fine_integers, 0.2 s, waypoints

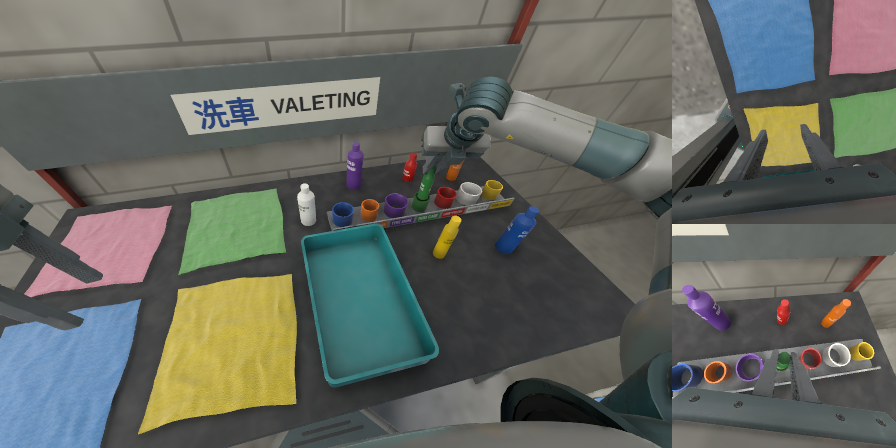R 640 -389 155, 48 -13 -87, -25 -97 0, 21. L 373 310 228, 0 -14 -99, 100 1 0, 61. Base. Head -12 48. Camera 131 -16 574, 65 -14 -74, -21 -98 0
63988,-38917,15516,29448,-3787,7901,2066,37311,30957,22834,21397,21530,-1522,6106,0,0,0,-2088,8368

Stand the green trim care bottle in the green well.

63997,-38902,14717,29447,-3785,7899,1477,37313,30963,22832,21398,21530,-1518,6106,-7,13,1,-2089,8360
